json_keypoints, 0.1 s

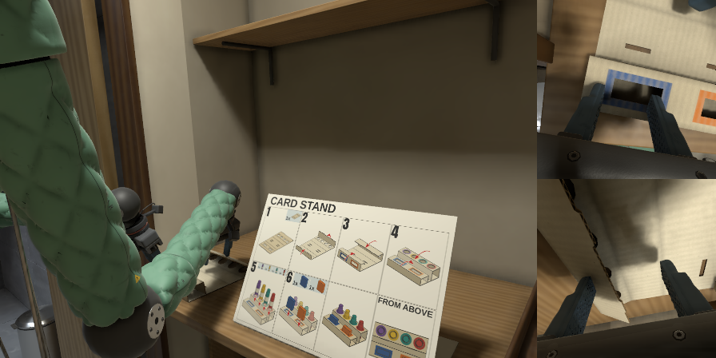R 684 114 44, 7 35 -93, -99 12 -3, 69. L 535 188 53, 38 -4 -92, -11 -99 0, 45. Base. Camera -34 -711 464, 75 63 -18, 63 -77 -6
{"right": {"points": [676.0, 72.0, 156.1, 728.1, 109.1, 45.3, 640.2, 119.6, 42.9]}, "left": {"points": [489.2, 193.6, 164.2, 531.0, 155.9, 53.3, 538.5, 220.6, 53.2]}, "base": [0.0, 0.0, 0.000]}

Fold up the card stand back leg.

{"right": {"points": [673.1, 73.2, 135.8, 723.9, 110.2, 24.5, 636.4, 120.7, 23.0]}, "left": {"points": [490.2, 193.6, 149.3, 531.0, 155.9, 38.1, 538.5, 220.6, 37.9]}, "base": [-0.1, 0.0, 0.000]}
